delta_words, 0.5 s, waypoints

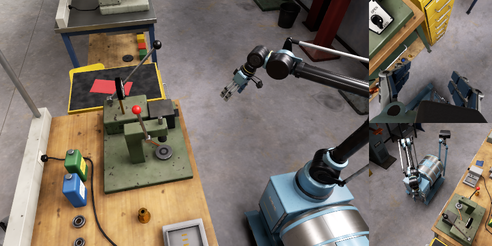R 233 904 970, -32 94 11, 70 16 69, 103. Camera 1059, 0 76 65, 100 0 0

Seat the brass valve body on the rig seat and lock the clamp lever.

R left 88 down 9 near 153 tipaway 5 ccw 15 tipleft 8 close 4
